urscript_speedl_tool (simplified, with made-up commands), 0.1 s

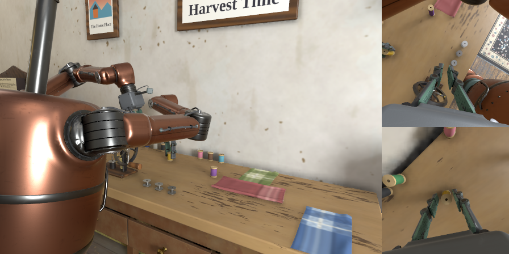R -99 369 1266, 3 100 2, 57 0 -82, 44. L -186 222 1002, 32 94 -9, -29 0 -96, 16. Camera 407, 0 18 98, 100 -2 0

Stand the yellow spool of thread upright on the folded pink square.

right: speedl(in_tool([0.000, 0.000, 0.000, 0.00, 0.00, 0.00]), a=5)
right: rq_move(220)
left: speedl(in_tool([0.000, 0.000, 0.000, 0.00, 0.00, 0.00]), a=5)
left: rq_move(226)
